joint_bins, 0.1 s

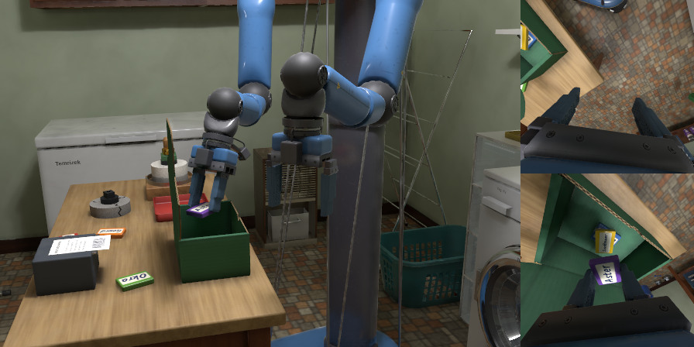R joints -26 6 97 -9 -80 21, 523 -38 976, 41 3 -91, -8 100 0, 45. L joints 2 21 92 -1 -108 1, 569 237 1043, 8 1 -100, -6 100 1, 94. Torso joints 838. Base. Camera 1320 716 1351, -77 -58 -27, -60 80 -2

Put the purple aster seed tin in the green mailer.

128 127 122 128 135 129 95 128 128 128 128 128 128 255 128 128 128 128
